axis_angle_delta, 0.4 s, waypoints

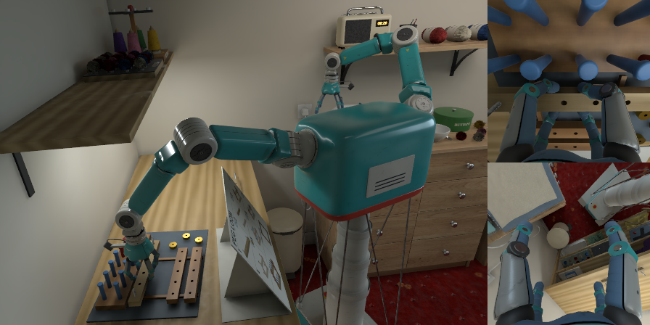R 430 -197 309, 0 0 -100, 0 100 0, 126, tips 0 -73 123, 72 0 123, 0 72 123, -72 0 123. L 80 762 49, 0 0 -100, 94 35 0, 42, tips 0 27 123, 28 0 122, 0 -28 122, -28 0 122. Base. Camera -775 790 792, 82 -37 -44, -43 -90 -5

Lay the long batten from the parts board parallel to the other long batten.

right position: 0.0 0.0 0.0
left position: 4.9 -3.8 2.5; rotation: 0.10 -0.34 0.93 0.3; gripper: 2.7; thumb: 0.0 -2.2 -1.0; index: -3.0 0.0 -1.5; middle: 0.0 3.0 -1.5; ring: 3.1 0.0 -1.6
base: 0.0 0.0 0.0
